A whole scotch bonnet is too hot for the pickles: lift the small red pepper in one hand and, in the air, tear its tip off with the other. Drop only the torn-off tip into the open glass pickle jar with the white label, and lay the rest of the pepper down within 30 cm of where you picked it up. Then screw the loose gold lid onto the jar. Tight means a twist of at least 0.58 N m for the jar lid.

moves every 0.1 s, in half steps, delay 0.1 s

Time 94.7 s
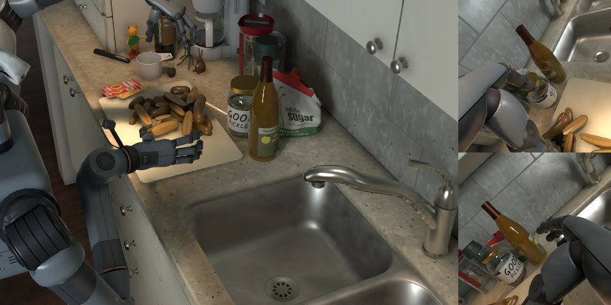C538 R468756597523521595597500477096t517476616i530618616m506619618r481619614e445806492 L464726662499600499403499522091t517508623i528403626m506398625r487460567e359705653

done
